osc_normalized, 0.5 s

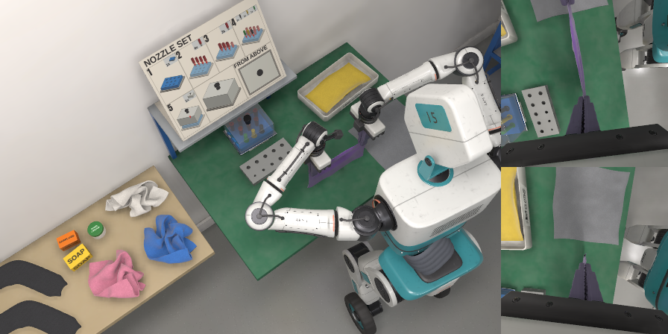R 362 39 151, 2 0 -100, -99 -11 -2, 3. L 339 252 151, 1 0 -100, -99 -10 -1, 2. Base. Camera -368 665 1763, 45 -13 -88, -43 -90 -9

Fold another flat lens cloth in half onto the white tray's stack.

[0.220, -0.324, 0.111, 0.017, -0.142, 0.027, 0.96, 0.187, -0.330, 0.102, 0.013, -0.147, 0.040, 0.98, 0.000, 0.000, 0.000]
